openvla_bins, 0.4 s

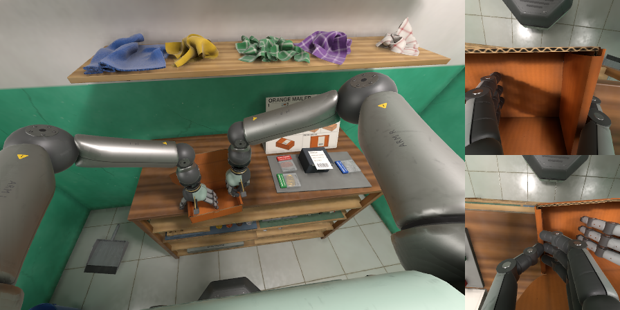R 21 144 716, -1 65 76, -97 19 -17, 0, tips 0 -6 144, 23 5 146, 0 7 147, -23 4 146. L -145 214 739, 1 67 74, -99 12 -10, 126, tips 0 75 145, 23 -74 147, 0 -74 146, -23 -74 146. Base. Head -7 48. Camera 1508, 0 -67 -74

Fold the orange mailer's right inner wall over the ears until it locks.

128 128 129 128 128 128 0 128 133 125 128 125 126 128 125 126 128 125 126 128 128 128 128 128 128 237 128 128 128 128 128 128 128 128 128 128 128 128 128 128 128 128 128
